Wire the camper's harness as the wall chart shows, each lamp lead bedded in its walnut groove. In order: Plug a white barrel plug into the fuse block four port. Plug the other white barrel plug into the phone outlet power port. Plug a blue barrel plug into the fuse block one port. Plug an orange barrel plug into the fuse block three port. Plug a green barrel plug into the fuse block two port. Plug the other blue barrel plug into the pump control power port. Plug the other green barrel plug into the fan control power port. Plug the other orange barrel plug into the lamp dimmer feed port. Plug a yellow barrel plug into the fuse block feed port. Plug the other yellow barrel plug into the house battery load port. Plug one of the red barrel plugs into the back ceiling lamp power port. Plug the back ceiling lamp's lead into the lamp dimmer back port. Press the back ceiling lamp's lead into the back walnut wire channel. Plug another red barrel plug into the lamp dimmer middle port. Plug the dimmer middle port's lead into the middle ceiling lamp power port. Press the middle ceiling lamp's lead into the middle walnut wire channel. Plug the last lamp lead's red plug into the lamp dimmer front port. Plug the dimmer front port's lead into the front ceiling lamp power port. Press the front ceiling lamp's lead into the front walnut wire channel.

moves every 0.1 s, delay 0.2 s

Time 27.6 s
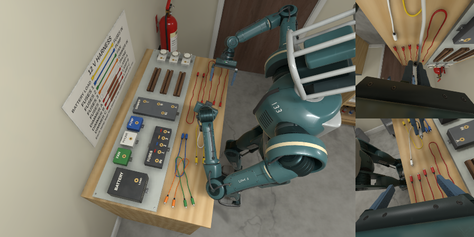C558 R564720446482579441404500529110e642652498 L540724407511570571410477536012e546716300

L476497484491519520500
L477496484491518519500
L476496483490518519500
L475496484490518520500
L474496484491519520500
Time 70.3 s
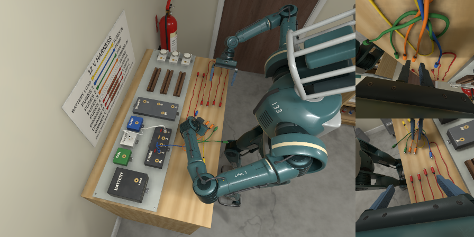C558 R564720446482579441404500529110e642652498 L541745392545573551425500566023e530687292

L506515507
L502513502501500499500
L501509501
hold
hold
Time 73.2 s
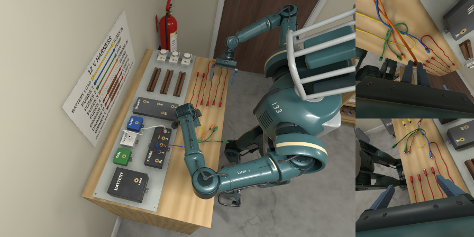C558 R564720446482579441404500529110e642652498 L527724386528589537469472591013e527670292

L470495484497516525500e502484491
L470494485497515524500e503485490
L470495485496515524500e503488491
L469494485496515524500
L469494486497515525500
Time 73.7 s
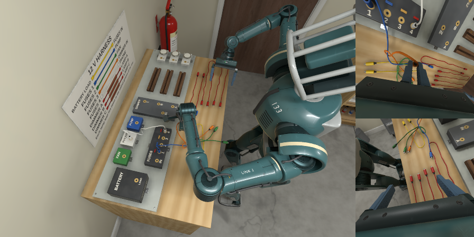C558 R564720446482579441404500529110e642652498 L510722377493596527510473596013e528661289

L470496486497515524500
L470504488497515523500
L471515491497513520500
L479527496498508513500
L487534501e498517505
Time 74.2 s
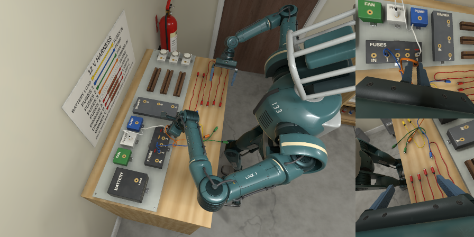C558 R564720446482579441404500529110e642652498 L493720370459587528546493588013e530659281

L494530503e497512508
L497522502500500501500
L498512501
hold
hold
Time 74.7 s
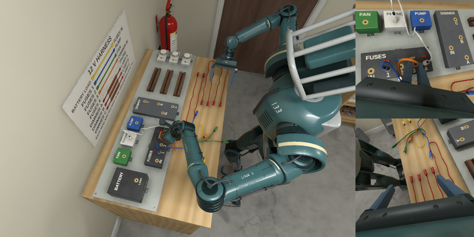C558 R564720446482579441404500529110e642652498 L487735369451582530553501585013e529667283

hold
hold
hold
hold
L500504500
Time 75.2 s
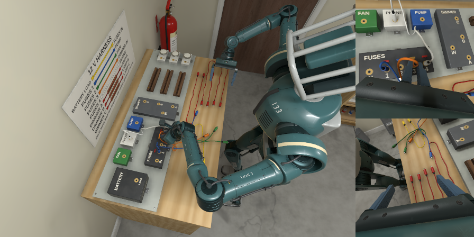C558 R564720446482579441404500529110e642652498 L486736370451582530553501585013e529667283

L500509500
L500509500
L500507500
L501506500
L500505500
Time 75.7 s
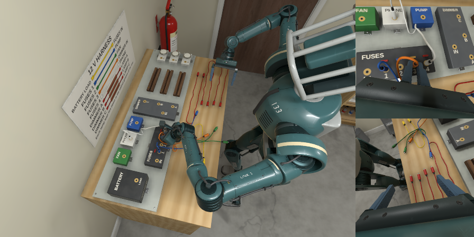C558 R564720446482579441404500529110e642652498 L486738370451582530553501585013e529669284

L499504501
L498504501500500499500
L498506501
L499507501499500498500
L499510500
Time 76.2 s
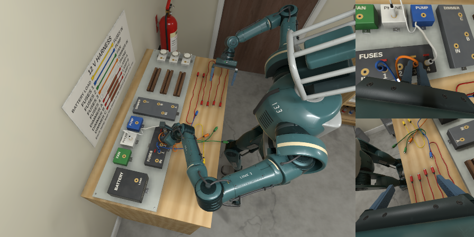C558 R564720446482579441404500529110e642652498 L486740370451582530553500585013e529670284

L499512500499500497500
L499513500
L500515500499500498500
hold
hold
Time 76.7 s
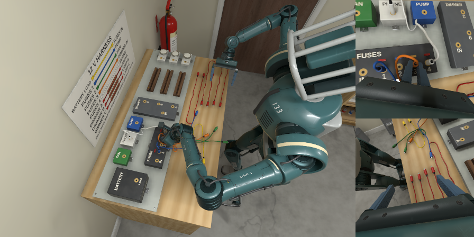C558 R564720446482579441404500529110e642652498 L486742370453583529553500585013e529671285

hold
L500505500
L501500499
L501499499
L501499500499500499500
hold
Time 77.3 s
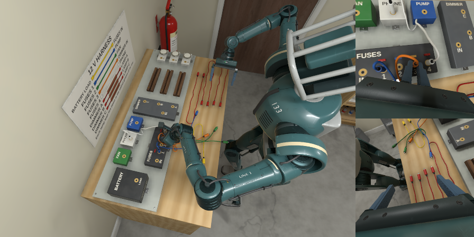C558 R564720446482579441404500529110e642652498 L486742370454584529553500585012e529671285

hold
L501499499500500500513
hold
hold
hold
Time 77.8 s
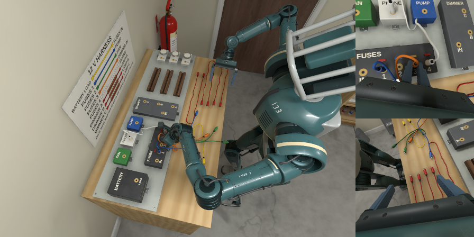C558 R564720446482579441404500529110e642652498 L486742370454584529553500585016e529670285

hold
L501499500
L502496500
L505488497
L509477494e502483492
L512463492
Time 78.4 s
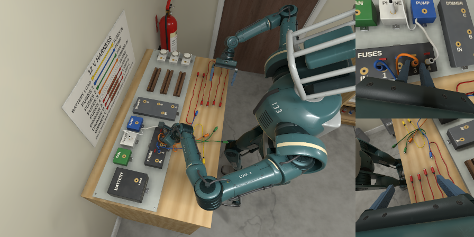C558 R564720446482579441404500529110e642652498 L487741369454584529553500585025e529670285

L514453492500500499500
L517451494498499495500
L521457497497497490500
L530477500495494484500
L538499501493492478500e495488515
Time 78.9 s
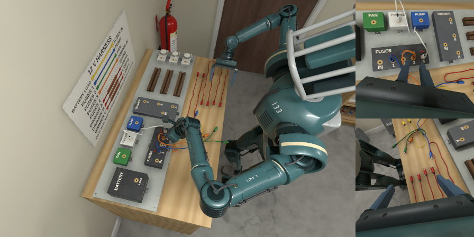C558 R564720446482579441404500529110e642652498 L494721366456585528552499585025e532658278

L540512502492491476500
L541516502492491475500
L541517502492491475500
L541517502492491475500
L541517503493491476500
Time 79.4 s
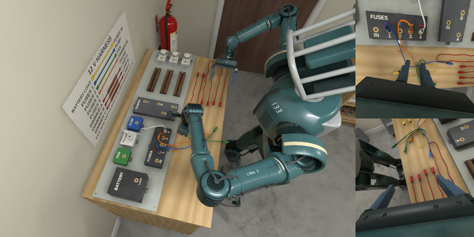C558 R564720446482579441404500529110e642652498 L513719366488599513537493592025e529654285

L542518503493490476500
L544522503492490475500e496520514
L545525503493491476500e497522515
L545531504494492479500e499528512
L542533504494494482500
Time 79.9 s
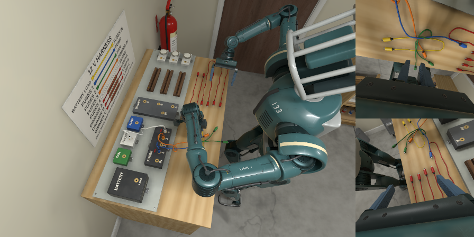C558 R564720446482579441404500529110e642652498 L539730368538593500514494599025e526666295

L535530503496495486500
L524522503498496491500
L512511501499498495500
hold
L500500500
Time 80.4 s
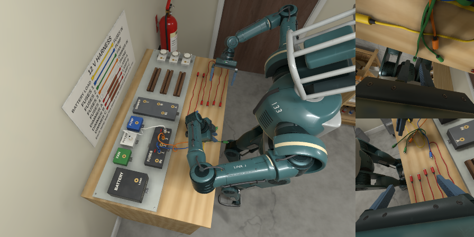C558 R564720446482579441404500529110e642652498 L556744370560580498504500600025e527678299

hold
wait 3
L510502500500499498500
L521505501500498496500
L526510500499497496500
L525513500500497496500
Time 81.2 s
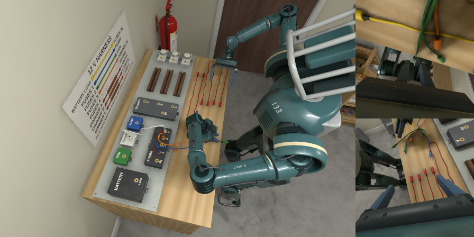C558 R564720446482579441404500529110e642652498 L559745370562578499503500600025e527679299

L517513500
L508511500
L504510501
L503510500
L502508500
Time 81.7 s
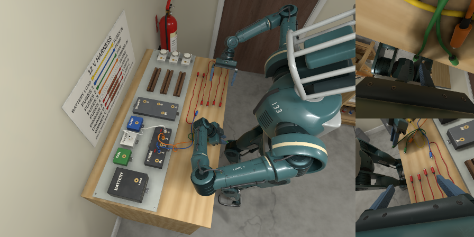C558 R564720446482579441404500529110e642652498 L569751370567575501499500600025e528685299

L501506500
hold
L500501500
hold
hold
